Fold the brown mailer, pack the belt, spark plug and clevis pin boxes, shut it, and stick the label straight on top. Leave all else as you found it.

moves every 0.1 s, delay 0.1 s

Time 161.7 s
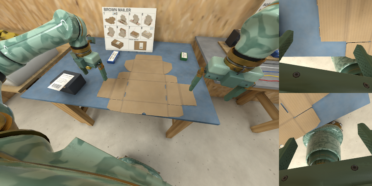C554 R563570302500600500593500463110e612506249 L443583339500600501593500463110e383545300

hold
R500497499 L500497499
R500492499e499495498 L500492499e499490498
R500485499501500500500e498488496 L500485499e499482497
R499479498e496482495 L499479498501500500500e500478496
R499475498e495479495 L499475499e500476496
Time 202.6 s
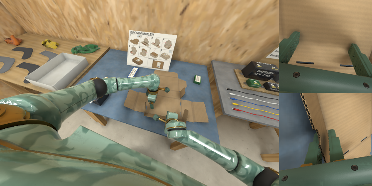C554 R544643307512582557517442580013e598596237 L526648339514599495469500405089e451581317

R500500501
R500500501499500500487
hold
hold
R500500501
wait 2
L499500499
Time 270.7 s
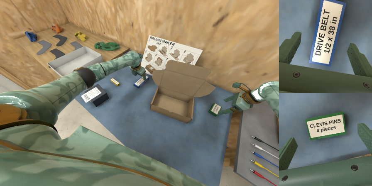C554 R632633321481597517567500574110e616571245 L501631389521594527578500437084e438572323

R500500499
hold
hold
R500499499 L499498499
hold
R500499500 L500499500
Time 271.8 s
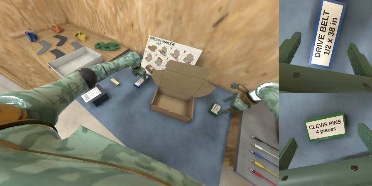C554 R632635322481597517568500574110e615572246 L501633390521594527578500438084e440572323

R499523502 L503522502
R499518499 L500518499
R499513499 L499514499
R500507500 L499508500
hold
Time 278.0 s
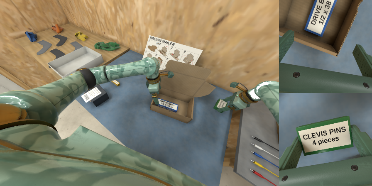C554 R631634323481597518569500573084e615572247 L529617333532595493478500402107e437572323

L453501524498483503500
L455503528499484503500
L457506530500484502500
L458507530500484502500
L458507532500484502500
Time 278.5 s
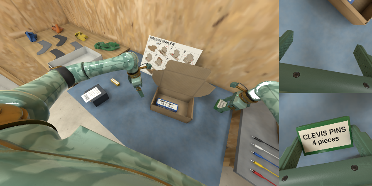C554 R631634323482597518569500573084e615572247 L501617348529596501512498401110e417568320

L459507532499484502500
L459507532499483503500
L459506532500483503500
L457505531501484502500
L456504529500484502500
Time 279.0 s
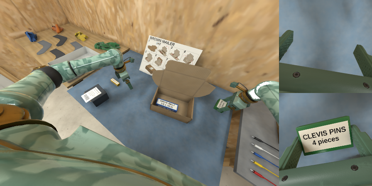C554 R631634323482597518569500573084e615572246 L477621365523597508543497410110e407565316

L455502528500483502500
L455501527500483502500
L455502525500484503500
L458504522500485503500
L471516515501490501500
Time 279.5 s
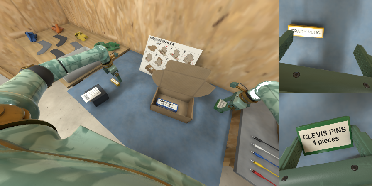C554 R631634323482597518569500573084e615572247 L453623380516598514569499428110e401562314

L484526508501494501500
L494519502
hold
L501500499
hold
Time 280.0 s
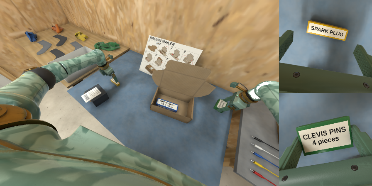C554 R631634323482597518569500573084e615572246 L444631385513598516576500436110e402564313

L501502500
L504512503
L507522506
L506525505
L502523502
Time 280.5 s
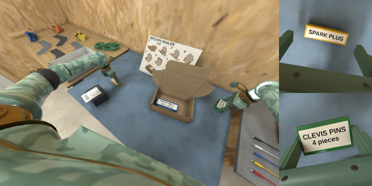C554 R631634323482597518569500573084e615572247 L446637386513598515576500435110e406567315

L500518500
L500514500
L500507500
hold
hold
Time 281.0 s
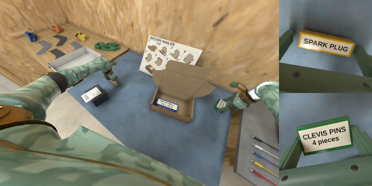C554 R631634323482597518569500573084e615572246 L447646387513598515576500435110e410571315

L499500499500500500460
L500500499500500500460
L500499500500500500460
L500499500500500500490
L500497500500500500490
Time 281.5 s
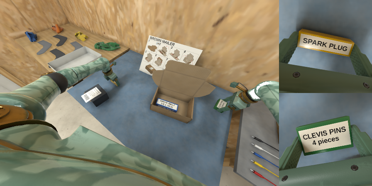C554 R631634323482597518569500573084e615572246 L446646387513598515576500435089e410571315

L500486499500500500490
L499474499
L500469500
L500470500
L500482499
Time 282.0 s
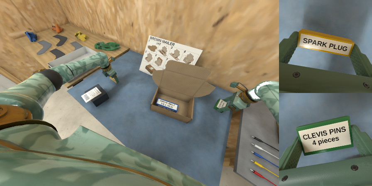C554 R631634323482597518569500573084e615572247 L446637387513598516576500436089e407568315

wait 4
L500499500
hold
hold
L512489490500499500500
L524480479500497500500
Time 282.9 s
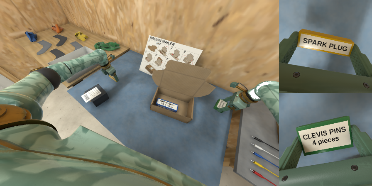C554 R631634323482597518569500573084e615572246 L446632387513598515576500435089e406566315

L532484472500496500500
L538492469500496499500
L541494469499496499500
L541494470499496500500
L543492470499496500500
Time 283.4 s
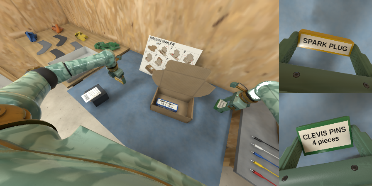C554 R631634323482597518569500573084e615572247 L464626373512598517581500441089e404565315

L543491471499496500500
L543491474500496500500
L544490475500496499500
L545490476499496499500
L546490478500497500500
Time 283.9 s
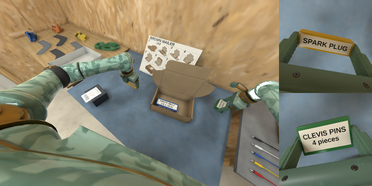C554 R631634323482597518569500573084e615572246 L488621358511598518585500448089e416567320

L546491479500497500500
L546491481500497500500
L547492484500496500500
L548494485500496499500
L550496487500497499500
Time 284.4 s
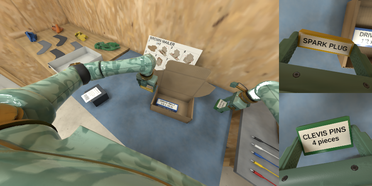C554 R631634323482597518569500573084e615572247 L512617349509598518588500453089e438567325

L550499491500497500500
L550503495501497499500
L548509499501497499500
L541518502501497499500
L533527503
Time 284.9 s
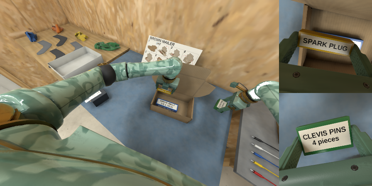C554 R631634323482597518569500573084e615572246 L542618344508598518592500460089e466566322

L518535502
L506538501
L500537501
L498534501
L498527500
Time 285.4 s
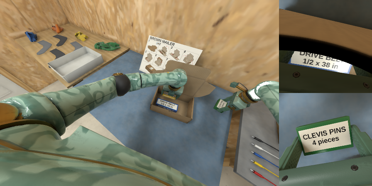C554 R631634323482597518569500573084e615572246 L552636345508598519592500461089e479572313

L499519500500500500511
L499510500
L498503500
hold
hold
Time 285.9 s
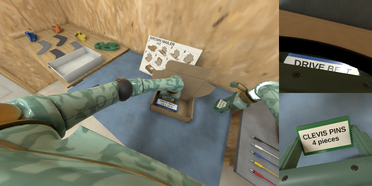C554 R631634323482597518569500573084e615572247 L551645345508598519592500462100e481575310

hold
R490482494500496500500 L499478499e493491510
R479467487500492500500 L499455498
R469467479500491500500 L496447497500502499500
R461474475499491501500 L493452496501504498500
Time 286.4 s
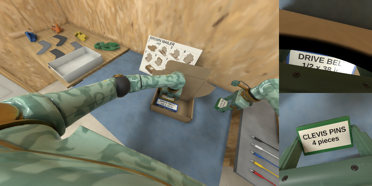C554 R626627321481597517564499577084e618571241 L551636345508598519592500461100e477572314

R455478475499492501500 L487464495501509497500
R453481478499492501500 L481478493501515496460
R449485484499492501500 L477486494502517495460
R448489491499492501500 L476489496502517494460
R447495502499492501500 L475489499501518494480
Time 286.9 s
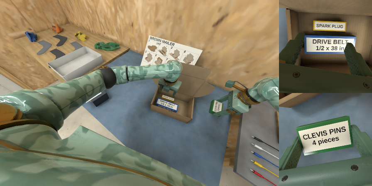C554 R603616310479597514552499585084e623570231 L544619342519596520582495443060e461569322

R449501513500492501500 L475489501501518495500
R455508523500493501500 L474490503502517495500
R461514529500494500500 L474489506502517494500
R472521525501496500500 L474490508502517494500
R483526518501498500500 L474490510502517494500
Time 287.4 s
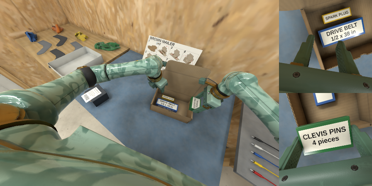C554 R577618318476597509540501592084e614574245 L530613343535592514558490419040e439570323

R493528509501499500500 L475490511502517494500
R498529502 L476490513502517494500
R500529500 L476490516502517495500
R501526499 L477490518503517495500
R501515499 L480489519503517494500
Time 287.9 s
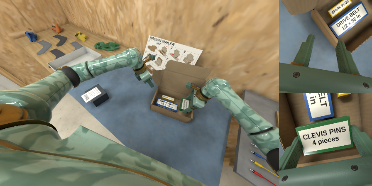C554 R572634323476597509538500593084e606581248 L516607350548587504528489405040e422569321

R500504499 L482489519502517494500
R500500499 L486489520502517494500
L490488522502517494500
L495487522503517495500
L500485522503517495500
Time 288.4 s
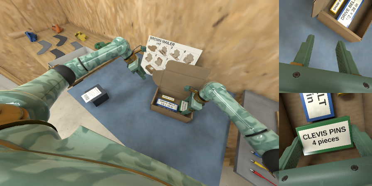C554 R573638323476597510538500593084e605583248 L507601361558581490494492401040e420567321

L507483522503516495500
L515485519503515495500
L522498510502512496500
L525510501501507498500
L516509498501503499500
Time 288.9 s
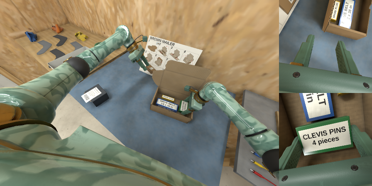C554 R573638323476597510538500593084e605583248 L513595371560576475464498407040e436562327

L505503499
hold
hold
R502505499
R503510499
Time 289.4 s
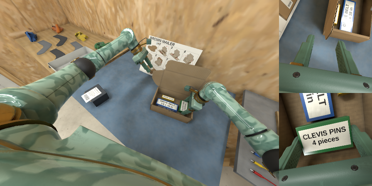C554 R573638323476597510538500593084e605583248 L517598371560575474462499408040e441563327

R501513499
R500514500
R500513499
R499509499500500500511
R500504499 L500499499
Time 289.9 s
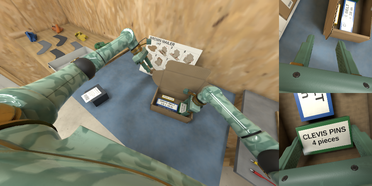C554 R573645322476597509538500593084e603586247 L517598371560575474462499408040e441563327

hold
hold
hold
hold
R499477499
R499455498
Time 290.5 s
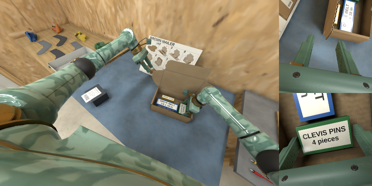C554 R573646322476597509538501593095e603586247 L517598371560575474462499408040e441563327

R501447495
R504449490
R513459481500500501500
R523466472500500502460
R532471473501500504460
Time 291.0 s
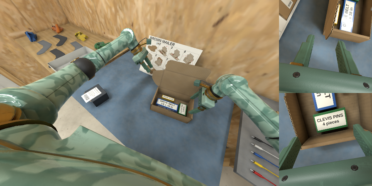C554 R577620316476596511538499592095e614576244 L517598371560575474462499408040e441563327

R538472481502500506460
R541474492502499509478
R543475503503499510500
R541475515504500512500
R536475524505500514500
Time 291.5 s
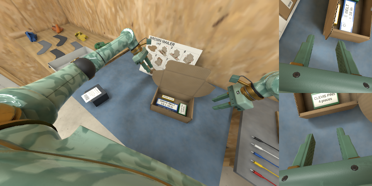C554 R599605312462591515538500593040e624567232 L517598371560575474462499408040e441563327

R529475533506500515500
R521479538507501514500
R505493534505501511500
R490509525503500506500
R490510514502500502500
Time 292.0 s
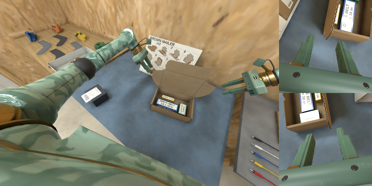C554 R609597329440576523537501593040e619562247 L517598371560576474462499408040e441563327

R496504504501501500500
R499500500500501500500
hold
hold
hold
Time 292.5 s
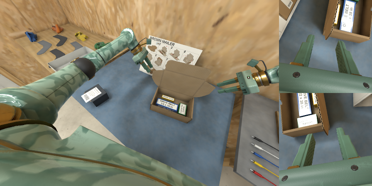C554 R607599332439575524538501593040e617564250 L517598371560575474462499408040e441563327

hold
R490512503 L508512492
R481524507500500500490 L516524487500500500490
R482523508 L516523489
R488514505 L511514493
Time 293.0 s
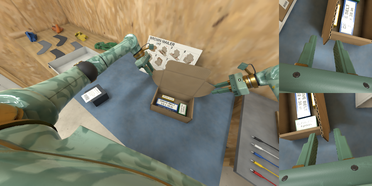C554 R602606334439575524538501593030e615567251 L521604368560575474462499408030e442566326

R494506501 L505506496
R498501500
L500500500
R500500500500500500470 L500500500500500500470
hold
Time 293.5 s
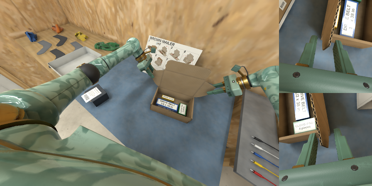C554 R600609335439575524538501593030e613569252 L524607367560576474462499408030e444568325

hold
hold
R499499499501501500500 L500499499500499500500
R498499497500508499500 L499499496500492500500
R497499494500515500500 L498499493500485500500
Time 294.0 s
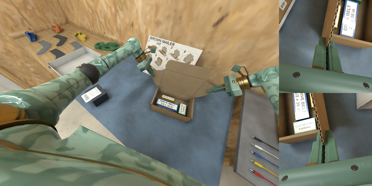C554 R600609334440576526540501592002e613569251 L524607366561576476464499407002e444568324

R495499492500518500500 L497499490500483500500
R494499492500518500500 L498499490500483500500
R494499493500518500500 L499500491500483500500
R494499493500517500500e505508477 L500499491499482500500
R493499494499517500500 L500499490499482500500
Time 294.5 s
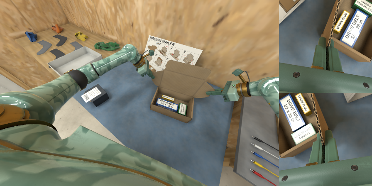C554 R597609331453576545569500573002e619574236 L523607362565576498497500400002e429573321

R493499495499518500500 L501500490499483500500
R493499495500518500500 L502500491500483500500
R492500495500517500500 L502499491500483500500
R491500496500517500500 L503499491499483500500
R491500496499517500500 L503500491499483500500
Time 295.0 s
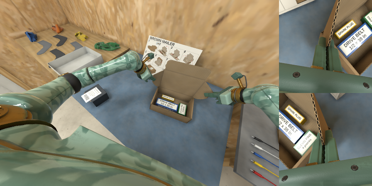C554 R594608328471576559590500544002e621577226 L523607358562576521532500405002e423575318

R492500497499517500500 L504500492500483500500
R492500498500517500500 L505500492500483500500
R491500499500516500500 L505500493500484499500
R491500499500517500500 L506500493500483499500
R491501500500517501500 L506500494499483500500
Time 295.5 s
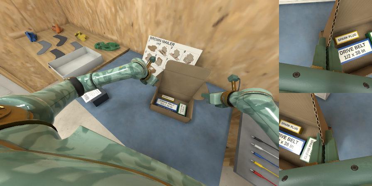C554 R590608327491576565599499515002e619580224 L525607354552576539560500420002e426579316

R491500501500517501500 L507499494499483500500
R492500501500517500500 L507500495500484500500
R491500502500517500500 L507500495500484499500e523507497
R491500502500517501500 L507500495500483499500e525507497
R492500503500516501500 L508499496500483500500
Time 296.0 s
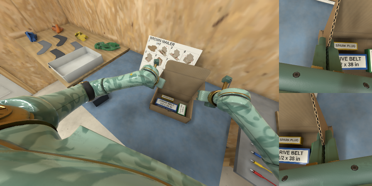C554 R586609327516576563597499476002e612587231 L528607351534576556585500448002e438584315

R492500503500516500500 L508499497500483500500
R492500503501516500500 L507500497501484499500
R493503498507510498500 L503503494507491496500
R494506492513503495500 L498506490512498494500
R494508488515500494500 L495507487515500493500
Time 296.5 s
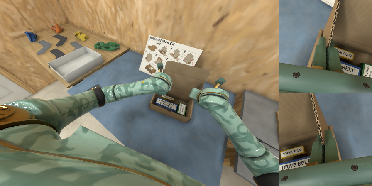C554 R582609327534570563588500452002e601594237 L531608348520570568596499472002e451589310

R495509489515499494500 L496508488515501494500e483506494
R496511490514499494500 L496510489515501494500e484504495
R495512491514500494500 L497511490514501493500e487506494
R495513491515500495500 L497511491514500493500e490507493
R496514491515499494500 L497511491515500493500e492506493
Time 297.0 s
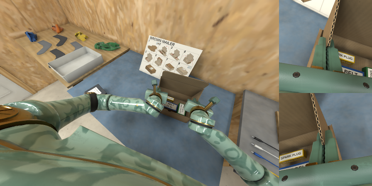C554 R580614322541544579588503452002e603597224 L528614343527545585596496471002e442594306

R497514492515499494500 L497512492515501494500
R497514493514500494500 L497512493514501494500
R497515494514500494500e494506493 L498513493514501493500
R497515495513500495500e493505496 L499512494514501493500
R498510497508500497500 L500507496508501496500
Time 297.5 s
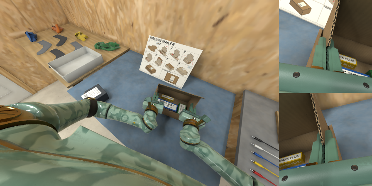C554 R578621318544514589589506454002e602600216 L527620340531514594595493470002e440598301

R499505498 L500501498502501499500
hold
hold
R500500500500500500500 L501499500
hold
hold
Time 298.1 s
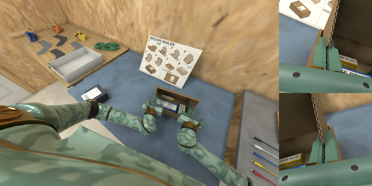C554 R578622318545508589589507455002e600601216 L527622339531509595595493470002e440599300

R500500500
R500500500500500500500
hold
hold
hold
R500500500500500500522
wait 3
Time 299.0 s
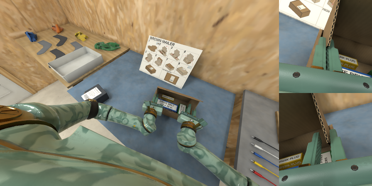C554 R578622318545509589589506454024e600601216 L527622339531510594595493469002e440599300

R500499499
R496499493500499500500
R491500483
R488500477
R487499475500501500500
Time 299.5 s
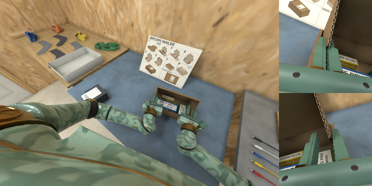C554 R576622314545509589589506455024e599601213 L527622339532510594595493469002e440599300

R500497476496499498500
R521496477490495496506e532476482
R532493481486494495500e542464484
R531490486484493495500e539461487
R523484494483493495500e532465494
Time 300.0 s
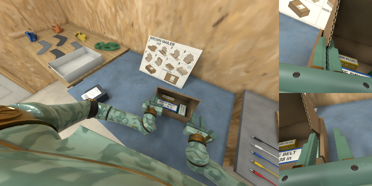C554 R581621302540519590591496460030e609593204 L527622339532510594595493469002e440599300

R515477504483494495500e524471505
R510474510483494495500
R508473511483494495500
R508472510483494495500
R508473510483494495500
